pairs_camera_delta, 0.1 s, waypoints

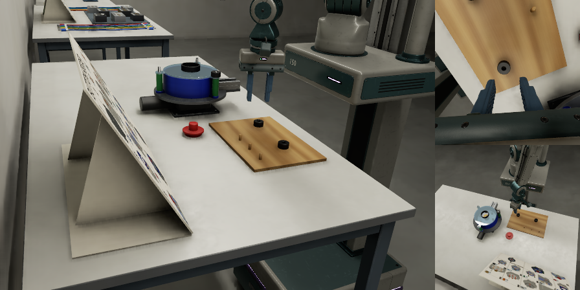R 108 -129 1097, -5 90 43, -100 -2 -6, 36. Base. Camera 431, 4 -91 -42

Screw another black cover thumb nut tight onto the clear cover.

position x=+3 y=+16 z=+4 rotation rx=-0.1 ry=-4.4 rz=-2.5 | base forward=+0 left=+0 turn_left=+0.0
